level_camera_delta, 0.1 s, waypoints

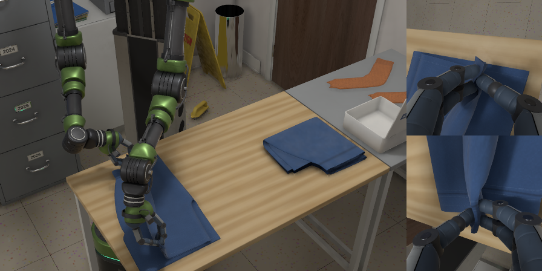R -280 1311 1537, 48 85 22, -72 53 -45, 1, tips 0 -6 146, 12 12 147, -12 12 147. L -143 1281 1122, 49 86 -14, -74 32 -60, 0, tips 0 11 144, 12 -2 146, -12 -2 146. Base. Camera 2158, 0 62 79, 100 1 0

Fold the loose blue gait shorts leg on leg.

R505493504500500500499t500527484i500478490m500480491 L514483507500500500501t500479489i500517491m500517491 B500500500
